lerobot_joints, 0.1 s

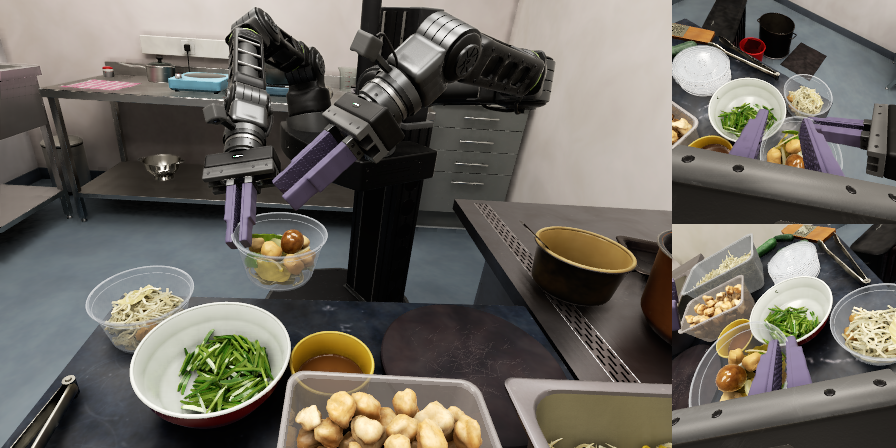R joints -39 79 22 57 124 -12 34, 529 469 140, 36 74 -56, 80 -55 -22, 8. L joints -63 -64 -70 104 119 -53 -25, 484 541 233, 74 -14 -65, -19 -98 0, 40. Torso joints 538. Camera 693 951 419, -51 -74 -45, -84 54 6
{"right_j1.pos": -38.7, "right_j2.pos": 79.1, "right_j3.pos": 21.6, "right_j4.pos": 56.6, "right_j5.pos": 124.4, "right_j6.pos": -11.6, "right_j7.pos": 34.2, "right_grip.pos": 8, "left_j1.pos": -63.0, "left_j2.pos": -63.8, "left_j3.pos": -69.8, "left_j4.pos": 103.9, "left_j5.pos": 119.3, "left_j6.pos": -52.6, "left_j7.pos": -24.8, "left_grip.pos": 37, "t1.pos": 538.4}

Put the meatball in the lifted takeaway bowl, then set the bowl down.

{"right_j1.pos": -43.4, "right_j2.pos": 82.5, "right_j3.pos": 20.3, "right_j4.pos": 53.6, "right_j5.pos": 123.8, "right_j6.pos": -10.7, "right_j7.pos": 37.1, "right_grip.pos": 7, "left_j1.pos": -63.1, "left_j2.pos": -63.4, "left_j3.pos": -69.9, "left_j4.pos": 101.8, "left_j5.pos": 119.0, "left_j6.pos": -52.2, "left_j7.pos": -24.1, "left_grip.pos": 37, "t1.pos": 538.5}
